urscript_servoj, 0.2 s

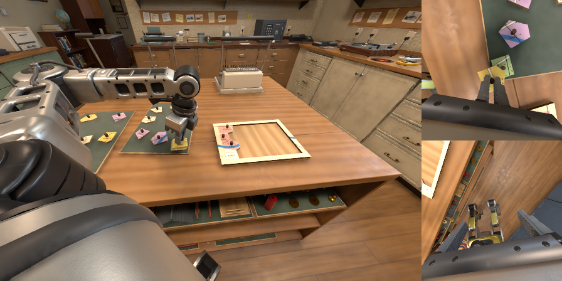R joints 152 40 -109 108 -40 99 -116, 305 -153 331, 0 0 -100, 0 -100 0, 110. L joints 99 78 -97 124 85 -104 -28, 331 369 81, -8 25 -96, 96 29 0, 10. Torso joints 298. Base. Head 38 41. Camera 106 52 399, 59 47 -66, 62 -78 0
servoj([2.6443, 0.7033, -1.8982, 1.8852, -0.6992, 1.7304, -2.0264]) # right
rq_move(0) # right
servoj([1.7232, 1.3550, -1.6999, 2.1567, 1.4866, -1.8085, -0.4963]) # left
rq_move(231) # left
set_torso([0.298])
set_base([0.000, 0.000, 0.0000])
set_head([0.6687, 0.7168])

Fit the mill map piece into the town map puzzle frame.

servoj([1.6942, 1.1399, -1.6770, 2.0636, 1.5207, -1.7928, -0.3966]) # left
rq_move(254) # left
set_base([0.000, 0.000, -0.0003])
